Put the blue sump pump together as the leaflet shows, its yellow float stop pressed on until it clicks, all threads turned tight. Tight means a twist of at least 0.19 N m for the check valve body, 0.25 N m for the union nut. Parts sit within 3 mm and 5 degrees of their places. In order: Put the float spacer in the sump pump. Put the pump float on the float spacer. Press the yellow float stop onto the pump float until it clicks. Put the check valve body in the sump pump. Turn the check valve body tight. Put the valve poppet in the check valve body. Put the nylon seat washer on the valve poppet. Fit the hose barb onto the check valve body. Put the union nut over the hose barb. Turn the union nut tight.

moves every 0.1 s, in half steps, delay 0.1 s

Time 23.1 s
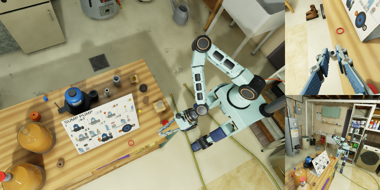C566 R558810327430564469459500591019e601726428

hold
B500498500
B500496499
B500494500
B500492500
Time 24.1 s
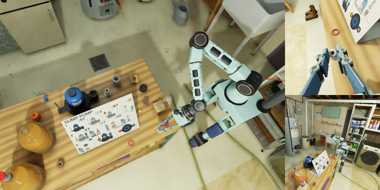C566 R555810334430564468459500591019e598726434

B500480500
B500478500
B500476500
B500474500
B500472500
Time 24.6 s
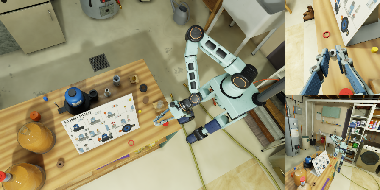C566 R550810345430564468459500591019e593726444

B500470500
B500469500
B500468500
B500466500
B500465500
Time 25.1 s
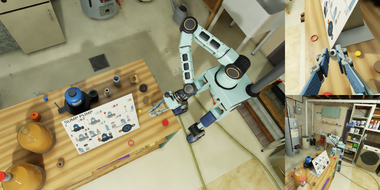C566 R543810360430564468459500591019e586726459

B500464500
B500463500
B500462500
B500462500
B500461500
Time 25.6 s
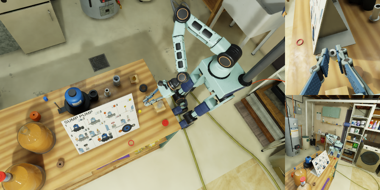C566 R534810378430564468459500591018e578726477

B500461500
B500460500
B500460500
B500460500
B500460500
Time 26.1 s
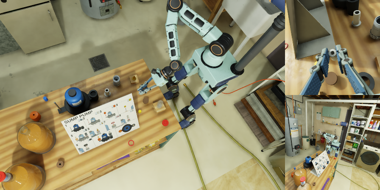C566 R525810398430564468459500591018e569726497

B500460500
B500460500
B500461500
B500461500
B500461500
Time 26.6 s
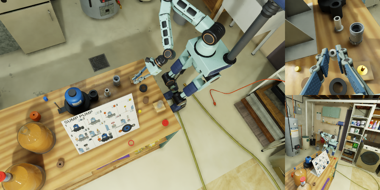C566 R516810418430564468459500591018e560726516

B500462500
B500463500
B500465500
B500466500
B500467500
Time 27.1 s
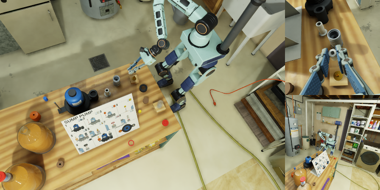C566 R507810436430564468459500591018e551726535

B500468500
B500470500
B500472500
B500473500
B500475500
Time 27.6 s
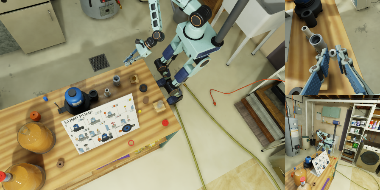C566 R500810451430564468459500591018e544726550

B500476500
B500478500
B500480500
B500483500
B500485500
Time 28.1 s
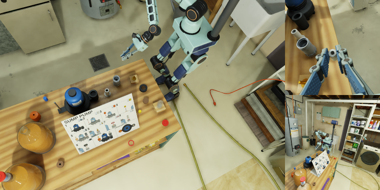C566 R495810462430564468458500591018e538726562

B500487500
B500489500
B500491500
B500493500
B500495500
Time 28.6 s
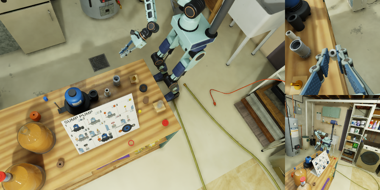C566 R493810468430564468459500591018e535726568

hold
B500499500
B501498501
B501497503
B501495505
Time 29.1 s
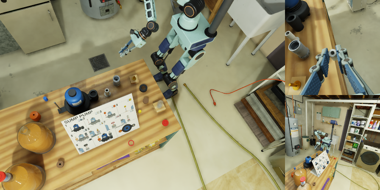C566 R492810469430564468458500591018e534726569

B501494506
B502492507
B503491509
B503489510
B503487512
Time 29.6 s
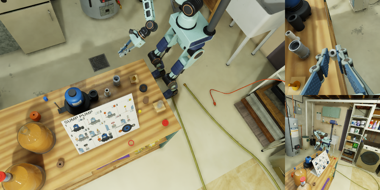C566 R491810469431564466456500590018e531726570

B504486513
B504485514
B504484516
B505482517
B506480519
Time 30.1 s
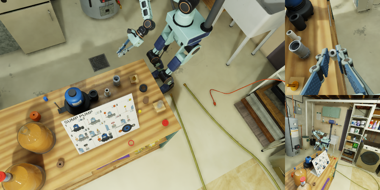C566 R488810468433564463451500587018e523726572

B506479520
B506479521
B506477522
B506475523
B507474525
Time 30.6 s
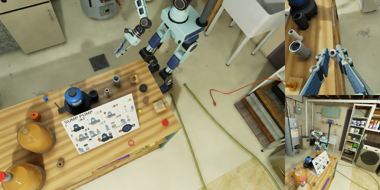C566 R485810468436564457444500583018e511726574

B508473526
B508472527
B508471528
B508470529
B509469529
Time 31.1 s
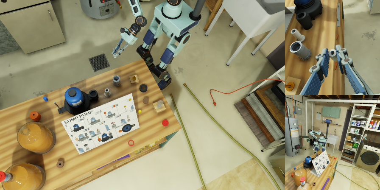C566 R480810467441564451436500577018e496726575

B509468531
B510467532
B510466533
B510465533
B510465534
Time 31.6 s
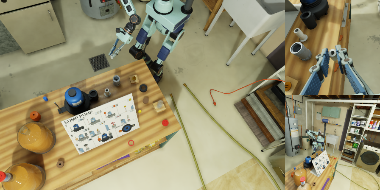C566 R475810465447564444427500569018e478726574

B510464535
B511463535
B511462536
B511461537
B511461537
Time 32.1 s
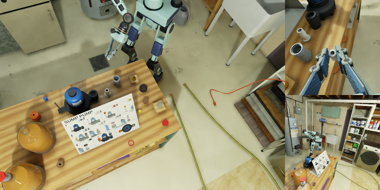C566 R469810462455564438419500558018e458726571

B511461538
B512461538
B512460538
B512460538
B511460539
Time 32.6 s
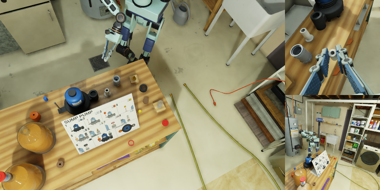C566 R463810458465564432411500546018e437726564

B512460539
B512459539
B512459539
B512459540
B512459540
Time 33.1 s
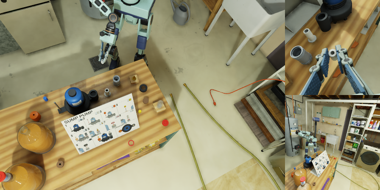C566 R458810454475564427405500532018e416726554

B512460539
B512460538
B511460538
B511460539
B511460538
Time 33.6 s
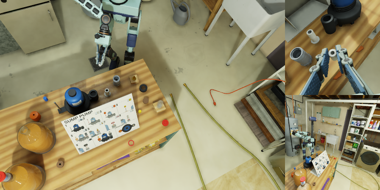C566 R454810448486564425402500518018e397726542

B512461538
B512461537
B511462537
B510462536
B510463535
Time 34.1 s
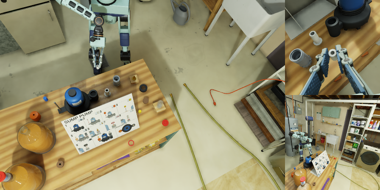C566 R450810442497564423400500504018e381726527

B511464535
B511465534
B510465534
B509466533
B509467531
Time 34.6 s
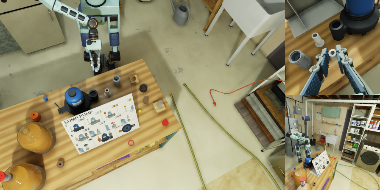C566 R448810436507564424400500491018e368726511

B509468530
B509469530
B509470529
B509470528
B508472527
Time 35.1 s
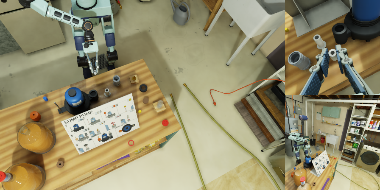C566 R447810431516564425402500479018e359726496

B507473526
B507474525
B507475524
B507477523
B506478521
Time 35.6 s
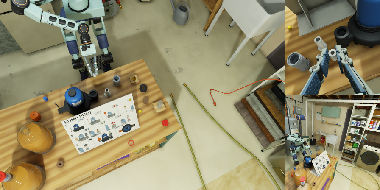C566 R446810427523564427405500470018e352726482

B505479520
B505481518
B505482517
B505483516
B504484515
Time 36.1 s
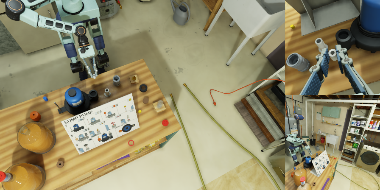C566 R446810423528564429407500463018e348726472

B504486513
B503488512
B503489511
B502491509
B502492507
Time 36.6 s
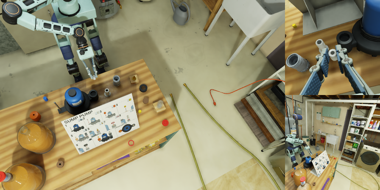C566 R446810421531564430409500459018e346726465

B502494506
B501495505
B501497503
hold
hold
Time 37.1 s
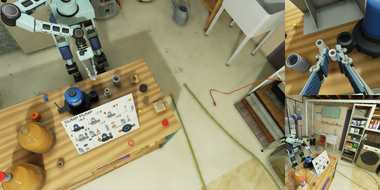C566 R446810420533564431410500457018e345726462

hold
hold
hold
R467470484500504500500
R435438469500506500500
R418426463500508500500
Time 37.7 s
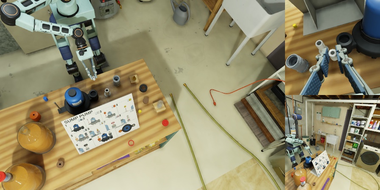C566 R444808419532564430409500459018e343723464

R419430459500508500500
R422436452500510500500
R420440449500510500500
R421448443498510500500
R422456436498508500500e492460554
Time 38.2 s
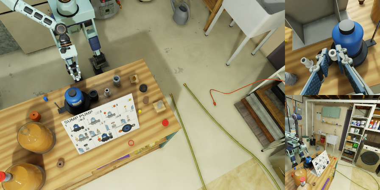C566 R421790407526565428406500466018e333701486

R423470426500508500500e499474533
R426482420500508500500
R433498413498508500500
R440508406498508500500
R451516400500510500500
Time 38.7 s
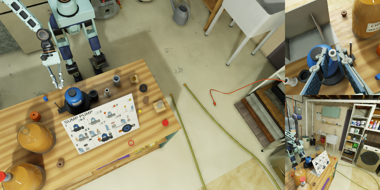C566 R401783387521564426404500473018e333694493

R462522402500510500500
R471526409500510500500
R479526422498508502500
R490520445
R495514466500504500500
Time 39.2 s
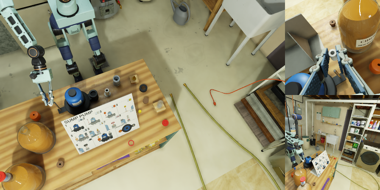C566 R391788362515564425402500480018e340700479

R498508486500502500500
hold
hold
hold
R506504529e480506515
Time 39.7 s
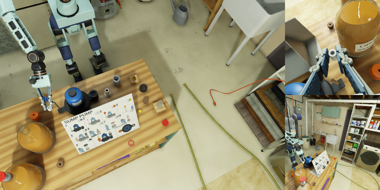C566 R390790357514564424402500482018e341702476

R512506555e467508527
R510506557e469508527
R508510543e479506519
R506512527
R505510518
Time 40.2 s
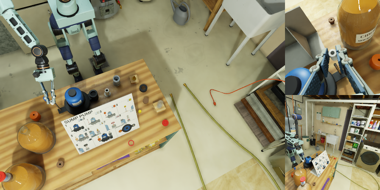C566 R392791368514564424402500482018e335704481

R503510508
R500512502
R500510500
hold
hold
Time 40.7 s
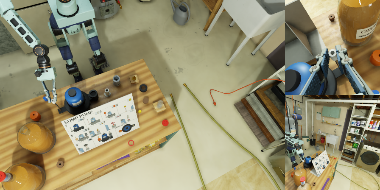C566 R393794370514564425402500482018e333706481

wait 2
R498502502
R498506502
R498508500
R500508500
R500506500
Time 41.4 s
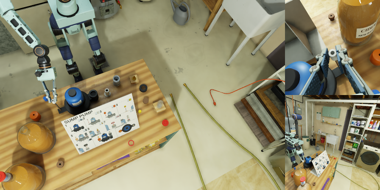C566 R393795371514564425402500482018e333707481

R500508500
R500508500
R500506500
hold
R500500500
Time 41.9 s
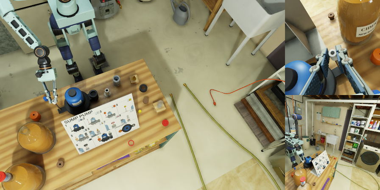C566 R393797371514564425402500482018e332709481

hold
hold
R500528500
R500556500
R502570500
R500568500
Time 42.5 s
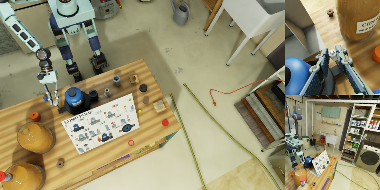C566 R393805370514564425402500482018e331714479

R500568500
R500568500
R500566502
R500564502
R500550502
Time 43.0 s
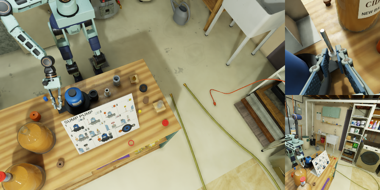C566 R393823371514564425402500482018e328732475

R500532500
R500522500
R500518500
R500510500
hold
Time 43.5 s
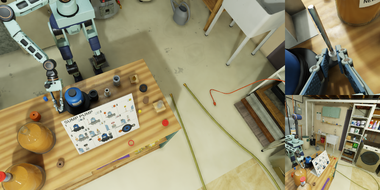C566 R393831371514564425402500482018e328741475

hold
R500500500500500500511
hold
hold
hold
hold
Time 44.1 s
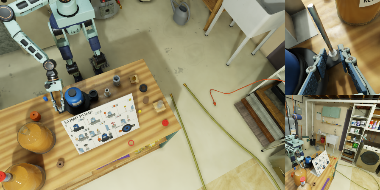C566 R393831371514564425402500482030e328741475

hold
R493470523500500500504
R486440546500502500500e473450538
R474422560498508498500e464446556
R465424564498516498505e466452559
R448428562496522499500e467456565
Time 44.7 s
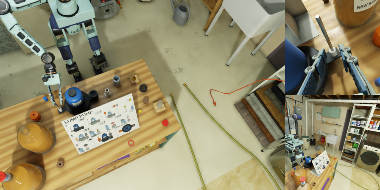C566 R390821379512564424401500484034e323733482

R437440551494522499516
R421472513494520501500
R413506472496518501527
R419534443496520501500
R430548433494522501520
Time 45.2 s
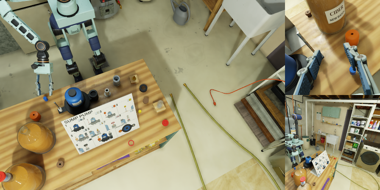C566 R372810386498560420400500503061e316727495

R444550433494522501500
R456544444496518501508
R468530460496512501500
R480518477496508503500
R492508489
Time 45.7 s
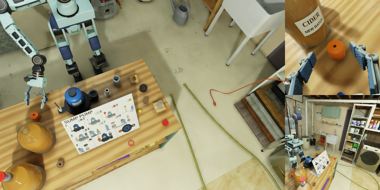C566 R357821370485557419402501519085e319741487

R499504496500502500500
hold
hold
R498522486500500500493
R496544470500500500488
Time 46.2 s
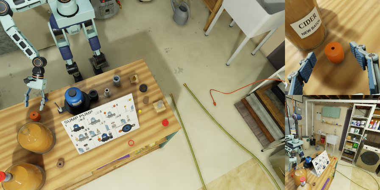C566 R356822369483556419402500521085e319743486

R495554464
R493546469
R496536474
R495526482
R499512490
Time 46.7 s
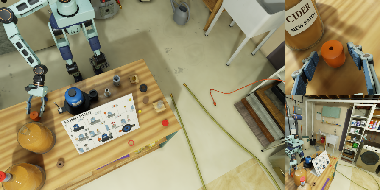C566 R355834361483556419402500521073e323752480

hold
R500500500
R500500500500500500460
R500500500500500500460
R500500500500500500460
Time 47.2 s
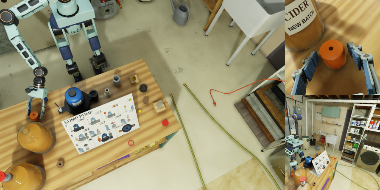C566 R355836360483556419402500521071e324753480

R500500500500500500460
R500500500500500500490
R500500500500500500490
R500500500500500500490
hold
